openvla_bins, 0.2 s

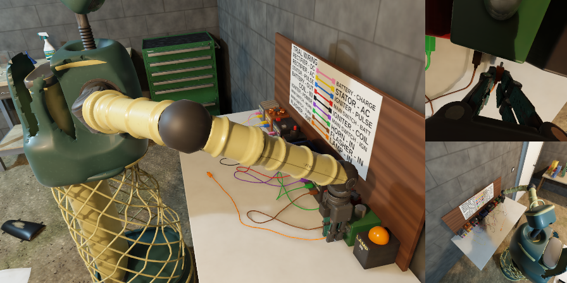R 380 292 997, 9 85 51, 17 50 -85, 13. Base. Camera 850, -9 -86 -51

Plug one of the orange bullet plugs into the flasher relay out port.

131 126 130 128 128 128 0 128 128 128
